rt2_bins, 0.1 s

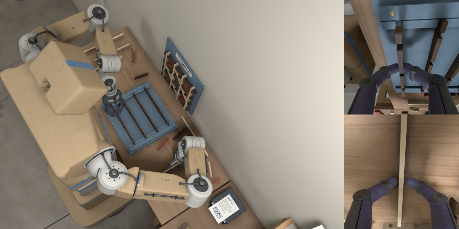R 340 -304 883, 0 0 -100, 2 100 0, 15, tips 0 -16 146, 0 15 146. L 216 46 924, -5 -35 -94, 100 -3 -4, 2, tips 0 9 145, 0 -9 146. Base. Camera -25 -498 2444, 28 25 -93, 83 -55 10

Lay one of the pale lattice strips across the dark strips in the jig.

0 128 128 128 128 128 128 225 128 128 128 128 128 128 128 128 127 128 128 128 255 128 128 128 128 128 128 128 128 128
